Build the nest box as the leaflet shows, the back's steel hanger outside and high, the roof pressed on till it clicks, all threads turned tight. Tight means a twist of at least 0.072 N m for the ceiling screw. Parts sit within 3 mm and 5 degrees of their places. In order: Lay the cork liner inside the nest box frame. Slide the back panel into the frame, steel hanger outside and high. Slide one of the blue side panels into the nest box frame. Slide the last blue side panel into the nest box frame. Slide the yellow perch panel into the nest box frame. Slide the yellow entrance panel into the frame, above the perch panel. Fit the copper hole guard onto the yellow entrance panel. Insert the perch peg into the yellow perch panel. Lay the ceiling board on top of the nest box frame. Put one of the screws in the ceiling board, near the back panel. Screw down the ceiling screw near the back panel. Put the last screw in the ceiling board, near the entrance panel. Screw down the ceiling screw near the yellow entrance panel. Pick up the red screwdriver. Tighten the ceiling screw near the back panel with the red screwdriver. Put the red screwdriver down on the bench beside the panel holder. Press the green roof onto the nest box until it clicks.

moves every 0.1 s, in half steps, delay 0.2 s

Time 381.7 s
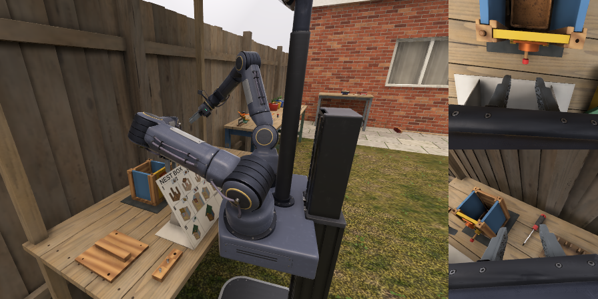C521 R448573551424564490487500599050e523495497 L432614480492600504542500591038e439544401

L482400458506500513500
L479406449506502513507
L476410439506502515500
L474418432506500515500
L469428422506500513500e513462416
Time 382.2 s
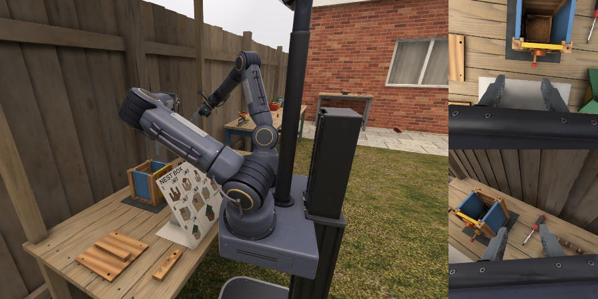C521 R448573551424564490487500599050e523495497 L427587469479597510543499590057e442527387

L465440413506500513500e513468408
L463456408506500515500e519472403
L462472403506502515500
L461490401506502513500
L461506399506500513500
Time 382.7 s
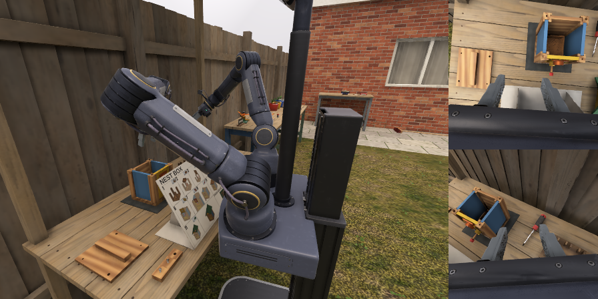C521 R448573551424564490487500599050e523495497 L418571447466593516543500590057e447515362

L464524404506500513500
L463540408506500515500
L467556415506500515500e529508430
L470566423506500515500
L472576430506500513500
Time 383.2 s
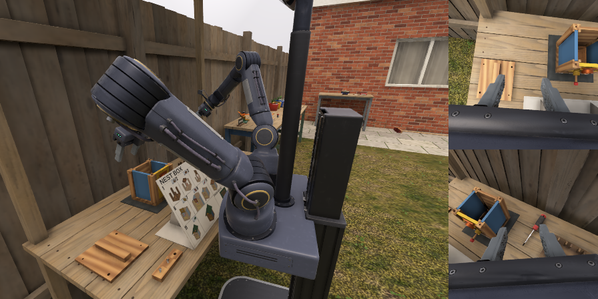C521 R448573551424564490487500599050e523495497 L407577421455586522544500590057e458511337

L476582439506500513500
L479588449506500513500e490534467
L483594456506502515500e474554464
L486598464508502515500e464576461
L489600469508500515500e460600455
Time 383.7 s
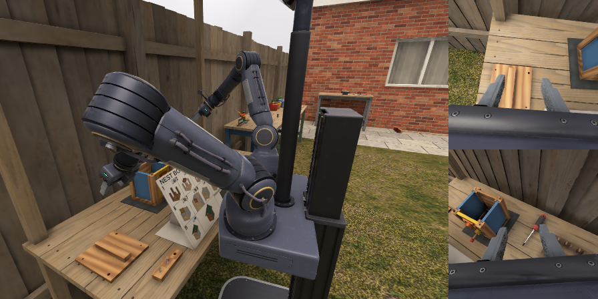C521 R448573551424564490487500599050e523495497 L400600404444579527544500590057e460517324

L489598475506500515500e462620454
L491598482506502515500e471636455
L494598487506502515500
L496590492506500513500
L497572497505500510500
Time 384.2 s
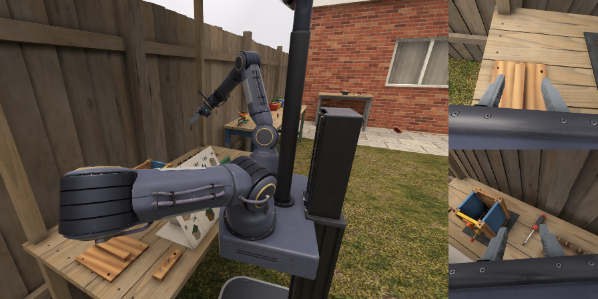C521 R448573551424564490487500599050e523495497 L397628397436569533545500589057e451546312

L499548497503500509500
L501524498
hold
hold
hold
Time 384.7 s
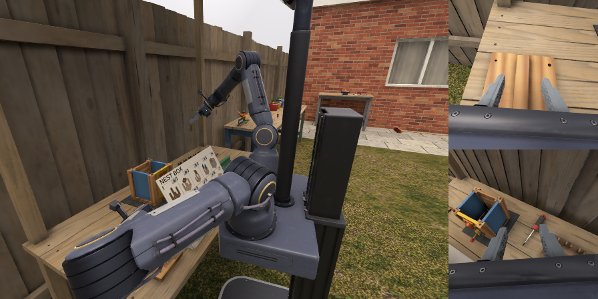C521 R448573551424564490487500599050e523495497 L396642397431563535545500589057e451571307

hold
L495514503
L487530506
L483536507
L483536507
L487536508
